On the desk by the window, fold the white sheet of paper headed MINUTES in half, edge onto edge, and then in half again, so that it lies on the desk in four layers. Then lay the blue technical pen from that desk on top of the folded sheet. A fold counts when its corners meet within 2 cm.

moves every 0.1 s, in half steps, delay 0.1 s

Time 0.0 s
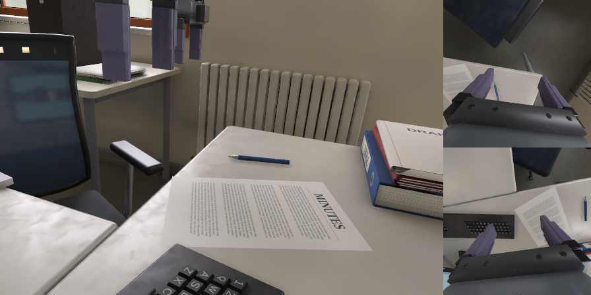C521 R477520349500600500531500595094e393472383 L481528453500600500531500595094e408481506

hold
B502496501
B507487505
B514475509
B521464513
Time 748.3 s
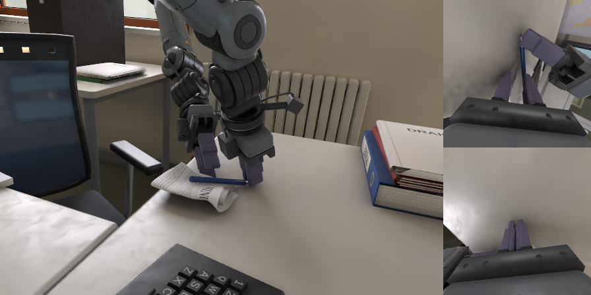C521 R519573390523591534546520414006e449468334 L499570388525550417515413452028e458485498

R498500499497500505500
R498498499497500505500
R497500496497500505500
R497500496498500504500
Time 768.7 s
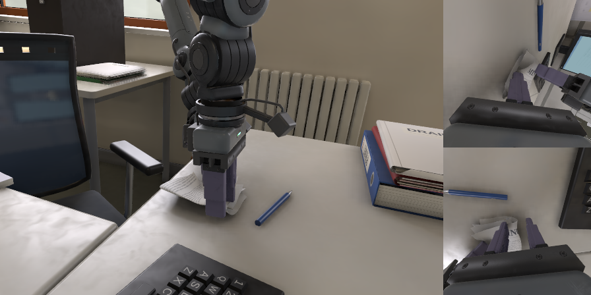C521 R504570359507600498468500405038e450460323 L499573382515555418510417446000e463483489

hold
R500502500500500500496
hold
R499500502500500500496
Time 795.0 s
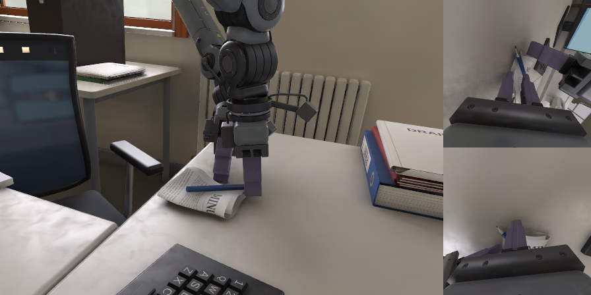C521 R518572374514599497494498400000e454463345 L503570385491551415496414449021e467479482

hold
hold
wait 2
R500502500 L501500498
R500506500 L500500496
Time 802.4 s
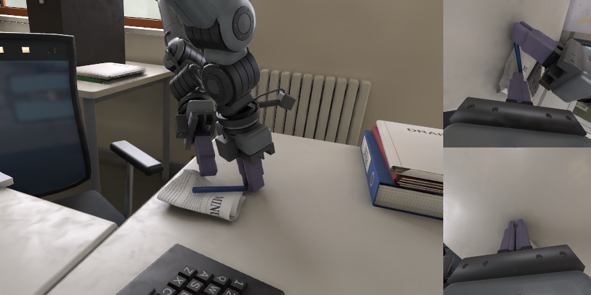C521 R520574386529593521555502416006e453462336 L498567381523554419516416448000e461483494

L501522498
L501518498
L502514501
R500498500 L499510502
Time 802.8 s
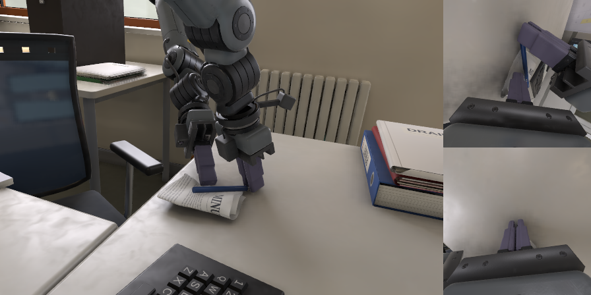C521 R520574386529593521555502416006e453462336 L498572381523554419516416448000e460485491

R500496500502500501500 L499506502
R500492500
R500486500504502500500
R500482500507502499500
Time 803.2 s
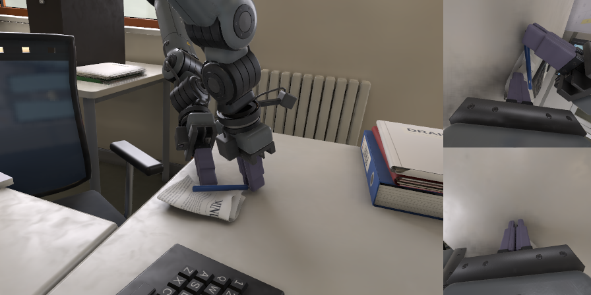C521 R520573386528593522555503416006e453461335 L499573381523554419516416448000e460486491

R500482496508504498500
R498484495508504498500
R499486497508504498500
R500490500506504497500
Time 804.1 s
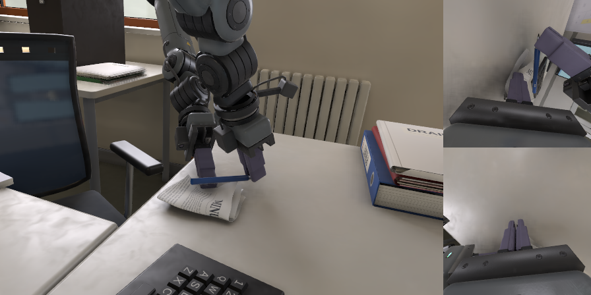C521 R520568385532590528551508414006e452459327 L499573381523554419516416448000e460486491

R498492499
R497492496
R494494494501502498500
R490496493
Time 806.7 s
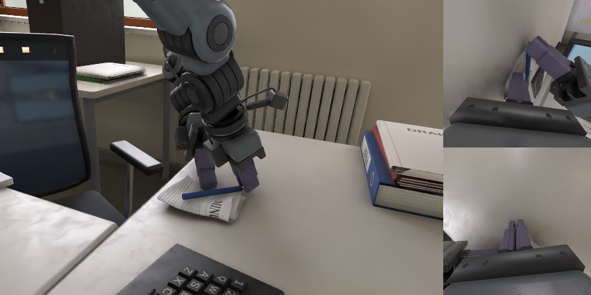C521 R517572382535588531551510415006e449462322 L499573381523554419516416448000e460486491

L498486504
L498482508498500499500
L500482513496502498500
L499484518496502498500
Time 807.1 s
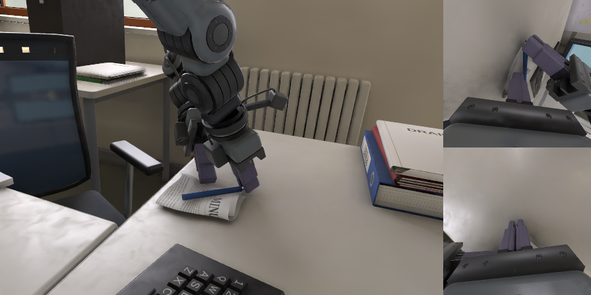C521 R517572382535588531551510415006e449462322 L498570382524554419516416448000e460484493

L498486520496502500500
L498488521
L498492521498502499500
L499496522500504500500
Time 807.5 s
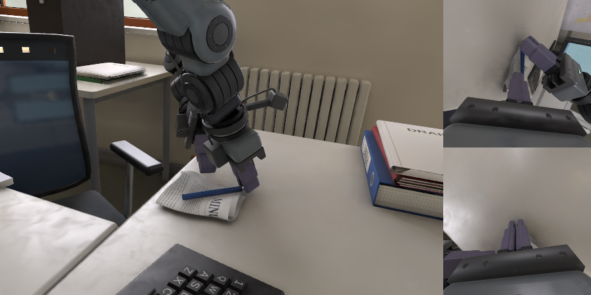C521 R517572382535588531551510415006e449462322 L498567386523552417514414451000e460483498

L499498522
L500498521500502500500
L499500518
L500500513
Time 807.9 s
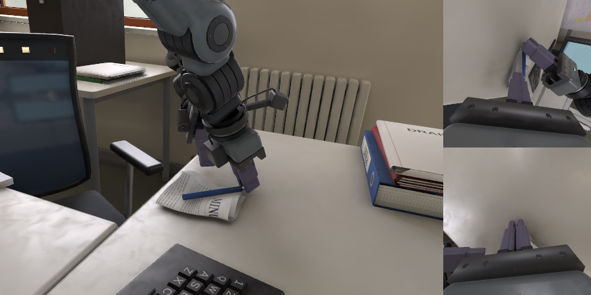C521 R517572382535588531551510415006e449462322 L498566391521552417513414450000e460481502

hold
L500500500
hold
hold
R500500500501500498510
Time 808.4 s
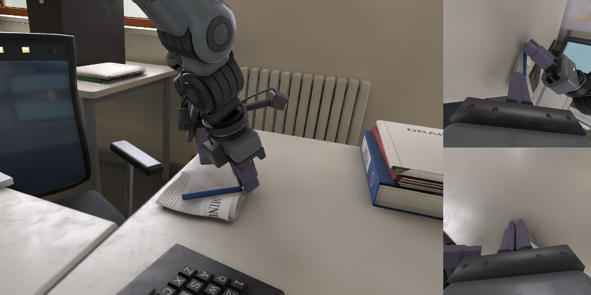C521 R517572382535588531551510414006e449462322 L498566393521551417513414450000e459480503

hold
L500500500
hold
hold
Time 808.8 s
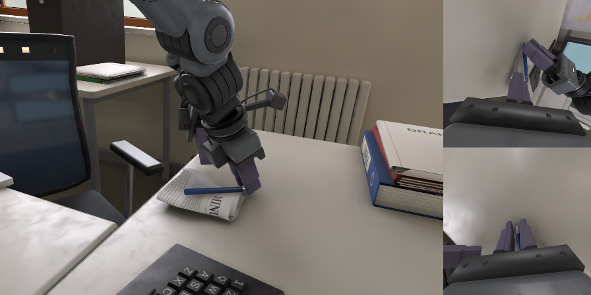C521 R517572382536588532551510415016e449462322 L498566393521551417513414450000e459480503

hold
R500500500
hold
hold
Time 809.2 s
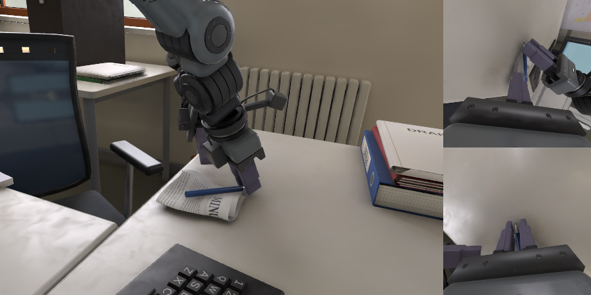C521 R517572382536588532551510415016e449462322 L498566393521551417513414450000e459480503

hold
R502496501498500504500
R502490501497500505506
R503484504496500507500
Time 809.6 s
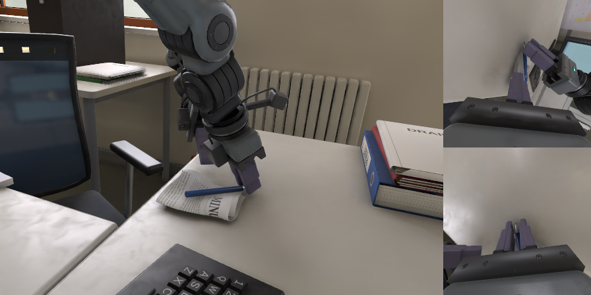C521 R517571382535589531551510414016e449462322 L497566393521551417513414450000e459480503

R501486503494500511522
R503486504494500515500
R502488505494502519537
R501492507495502518500
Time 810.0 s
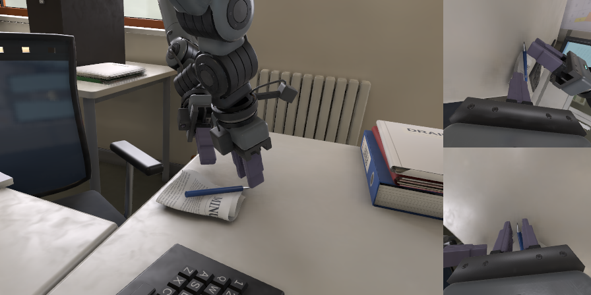C521 R517568383526592527550511414030e451459326 L498566393521551417513414450000e459480503

R500494504495500513524
R499496502497500510500
R501498503498500508500
R501500503498500504500
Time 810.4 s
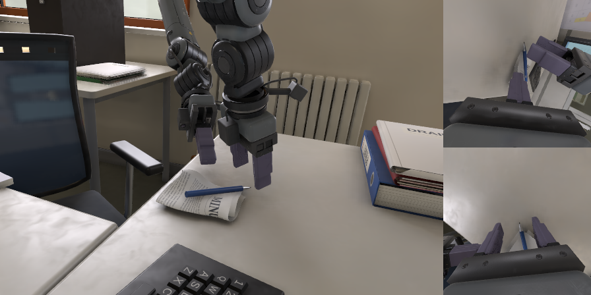C521 R517567384517595525548514413062e454457332 L498566393521551417513414450000e459480503

hold
hold
hold
R503500495497504501487 L504500497500504500510
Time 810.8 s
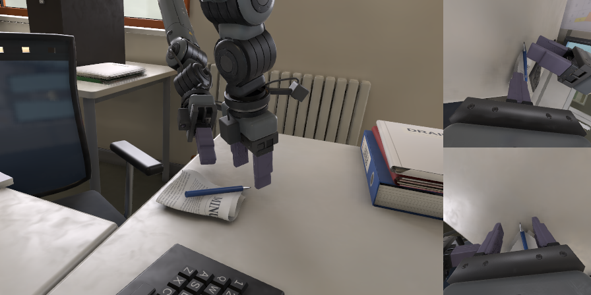C521 R517567384517596524548514413062e454457334 L498566393521551417513414450000e459480503

R507498492497506501467 L509498496500506500500
R508496489495510502500 L513498493500508500500e515490485
R509498484492516502460 L514498491500510500516
R507498483492522502463 L518500492500510500500
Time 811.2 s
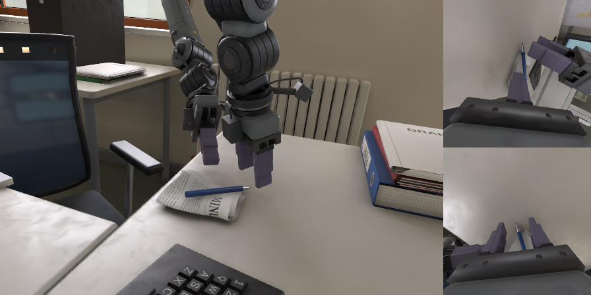C521 R519567382517597520542511410042e454457335 L499566391517551416511414450000e461479501

R503500481491526504472 L516502491500512500511
R497502476492530507500 L516502488500512500500
R495504475492536507494 L516502488500512500500
R494506474491542509500 L515504485500510500500
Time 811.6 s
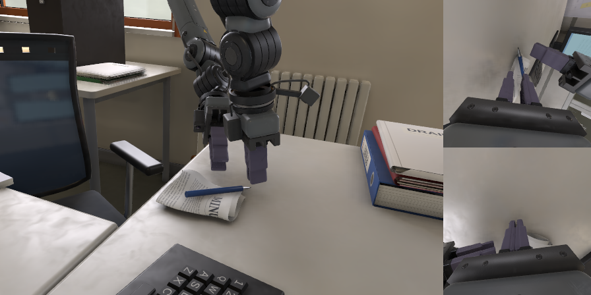C521 R519567377516598510521506403000e455457337 L503567389509551415506414449019e464478496

R490510476490542510500 L513506484500510500500
R492514485493534510500 L510506482500510500500
R493520492493522508500 L509506480500508500500
R495522497494512506500 L504508480500506500500
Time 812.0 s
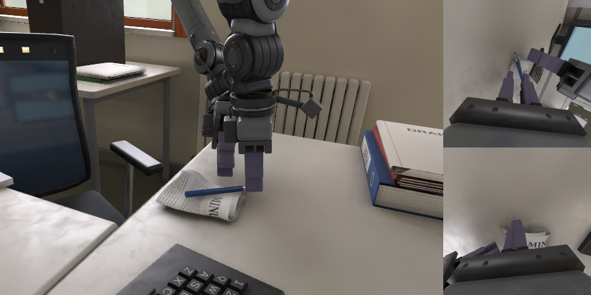C521 R518570373511599500493501400000e454460343 L506568386503551414502414449019e466479489

R496520500495506504500 L501508482501504498500
L499506486
R500502500 L499504488500502500500
hold
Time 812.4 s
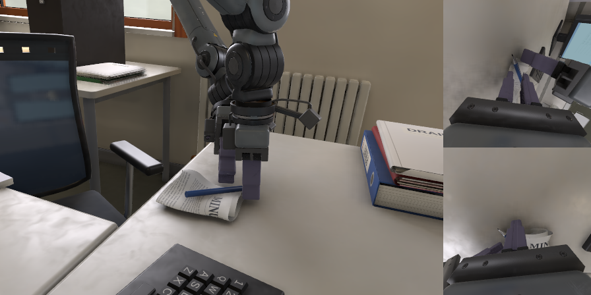C521 R517573373508600497489498401000e454464351 L506569382501551414500414449019e467480484

L501502498
hold
hold
R500502500
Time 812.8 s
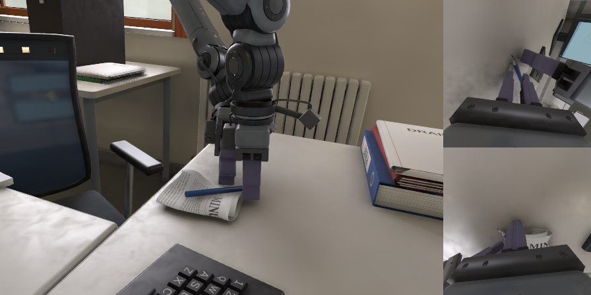C521 R517573373508600497489498401000e454464351 L506569381500551414500414449019e466480482

R499504502 L501502498
R498506504 L499504497
R499506502 L498506499
R500506500 L500506500
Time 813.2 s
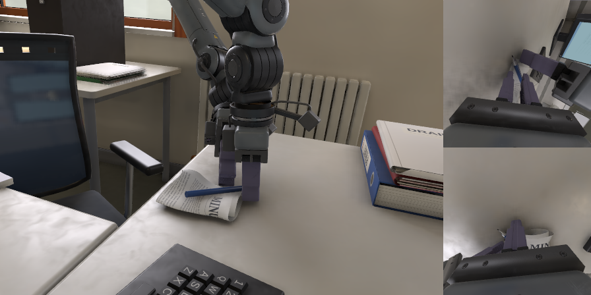C521 R517574373508600497489498401000e453464351 L506570381500551414500414449019e466480482

R500508500 L500506500
L500506500
R500504500 L500504500
L500504500502500501503
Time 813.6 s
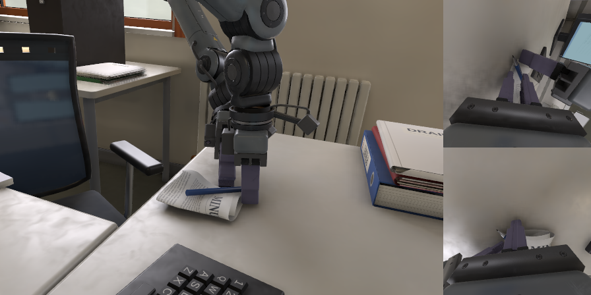C521 R517575373508600497489498401000e453465353 L506571381500551414500414449018e466481481

R500502500
L499504502500498500503
L499504502500498500503
hold
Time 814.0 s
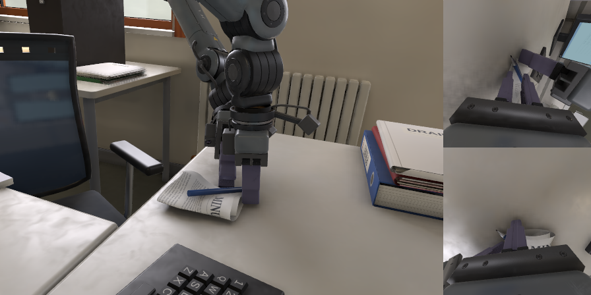C521 R517575373508600497489498401000e453465353 L506571381500550414501414450021e466481481

hold
hold
hold
hold
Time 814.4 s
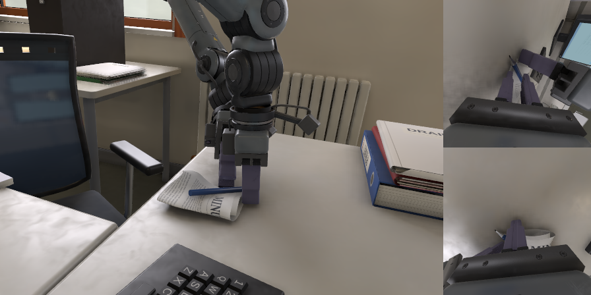C521 R517575373508600497489498401000e453465353 L506571381500550414501414450021e466481481

hold
hold
hold
hold
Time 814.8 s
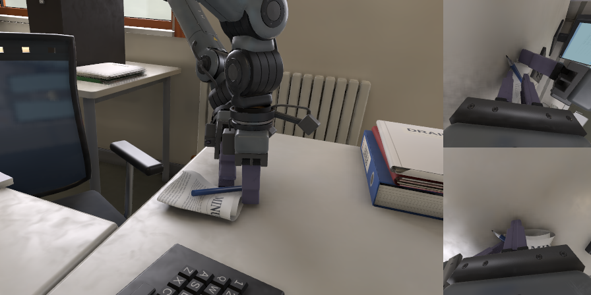C521 R517575373508600497489498401000e453465353 L506571381500550414501414450021e466481481

R500496500 L499500502
R500490500 L498494504
R501490498499500497500 L499490506
R503494499 L498488508501498498496
R502490501500498496500 L499492515501494498500
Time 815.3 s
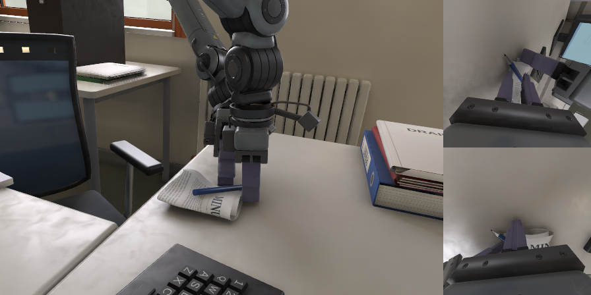C521 R517574373509600497489498401000e453464351 L506570382500551414501414449021e466480483

R503484506501494494510 L495494522500490500491
R506480510504482488508 L492496523500488500500
R509480516504468484511 L491498520500488500487
R508486518504462484500 L490498518500486500500
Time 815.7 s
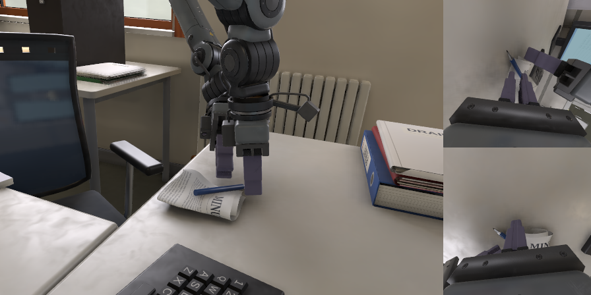C521 R518570374515599499496499400000e454461343 L505568386506552415504414449012e465479490

R506492523506460485518 L488500518502486501495
R501496523508460486500 L486500517502486501500
R499498522507460488505 L487496511502488501500
R498496521506460489500 L484494505502488501500
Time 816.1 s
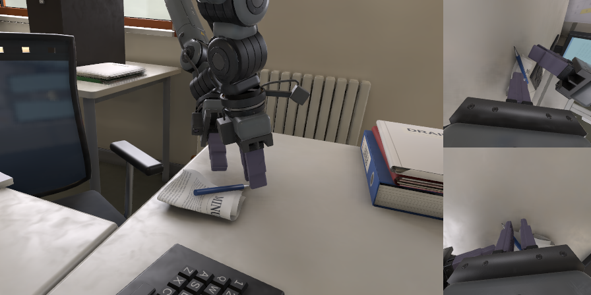C521 R519568379525596509526502403018e454458334 L502568390515552416510415448000e463480497

R497498523507462490500 L484494500502490501500
R495506522507468492500 L488496498502492501500
R493512517504474493500e502498501 L491496495
R497512514502480496500e501500507 L495498497500498500500
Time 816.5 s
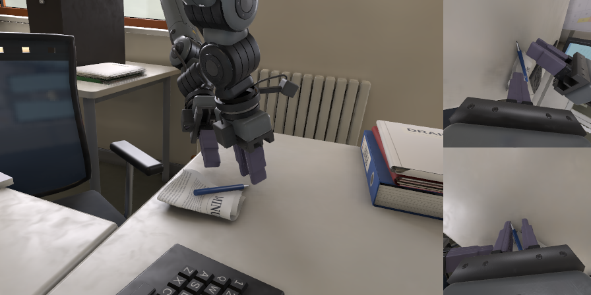C521 R518568384528594520552503415022e454457331 L499567390521554418514416448000e461480500

R499510511501486498500e499504506
R499506506503494499500
hold
R498500499500500500500
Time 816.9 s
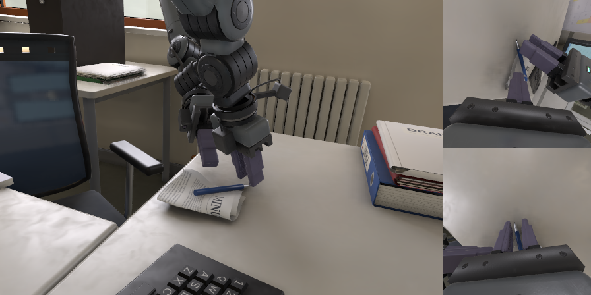C521 R518570386528593525561503421022e454457332 L499566390522554419515416448000e461480501

hold
hold
R501502503500496500500
R501506507497492501497
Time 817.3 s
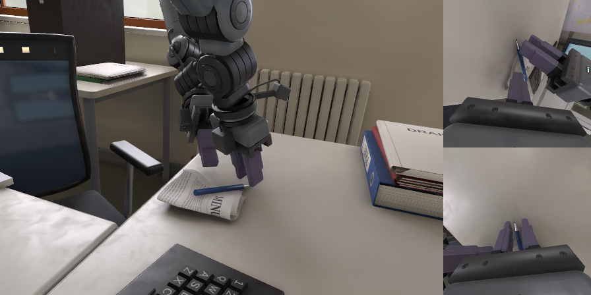C521 R517570386528593525561503421022e454457332 L499566390522554419515416448000e461480501

R499512511497492501500
R500514509497492501500
R500514504
R500510500
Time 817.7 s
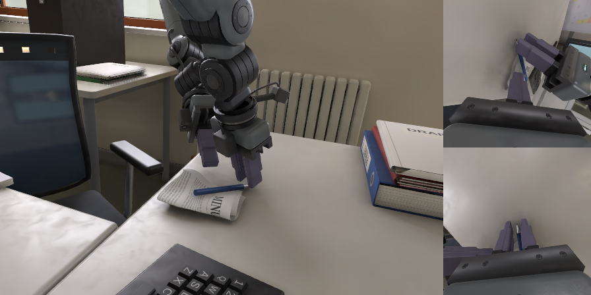C521 R517573388526593525566502425019e454459335 L499566390522554419515416448000e461480501

hold
hold
R502500501500500500496
hold
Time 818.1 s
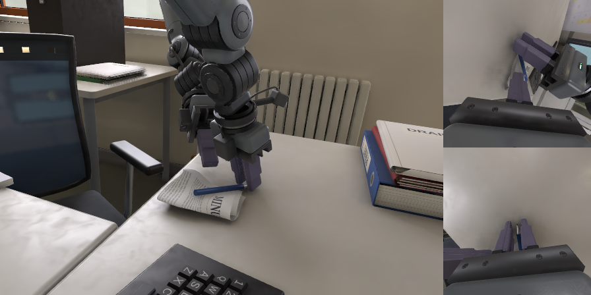C521 R517574388525593525566502425019e454460336 L499566390522554419515416448000e461480501

R500500500500500500496
hold
R500500500500500500497
hold
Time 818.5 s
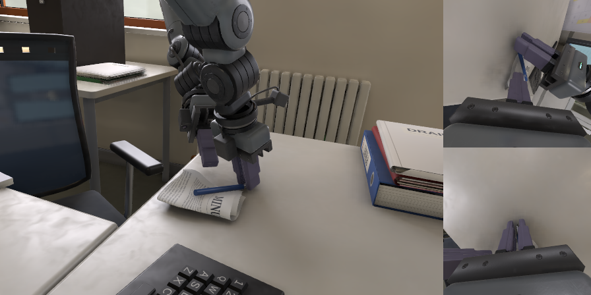C521 R517574388525593525566502425011e454460336 L499566390522554419515416448000e461480501

R500500500500500500497
hold
hold
hold
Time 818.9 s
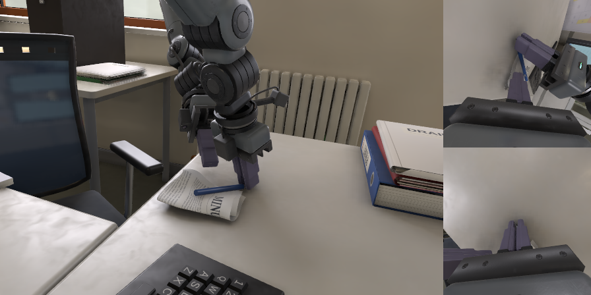C521 R517574388525593525566502425007e454460336 L499566390522554419515416448000e461480501

L499500497502498501500
L498500495502496501500
L497498489500496500500
L496498486498494499500
L496500486500492500500
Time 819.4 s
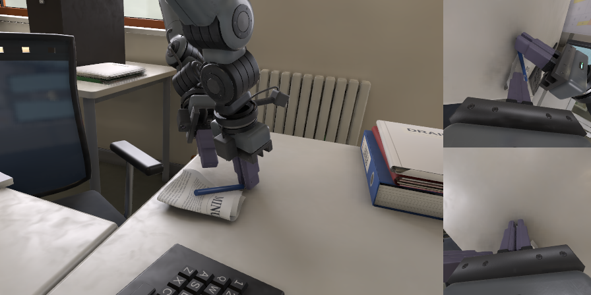C521 R517574388525593525566502425007e454460336 L498566389523554419516416448000e460481500

L496500486500494500500
L499498486501494498500e503502490
L499500486501494498500
L498500483500494500500
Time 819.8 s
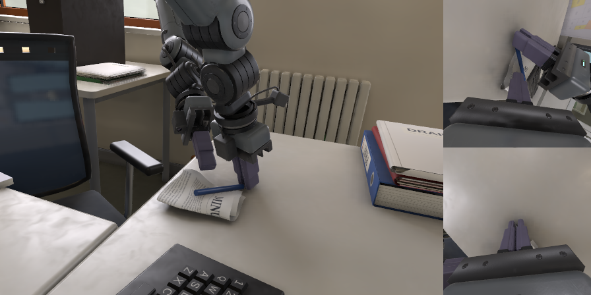C521 R517574388525593525566502425007e454460336 L498566386528554421518416449000e460482499

L498504483500494500500
L500504484500496500500
L499506488500496500500
L500510491
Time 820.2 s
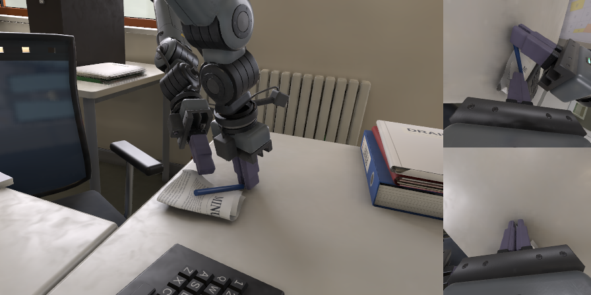C521 R517574388525593525566502425007e454460336 L497567382531554422520416449000e460484496

L500514496
L501516498
L503518499
L500518500
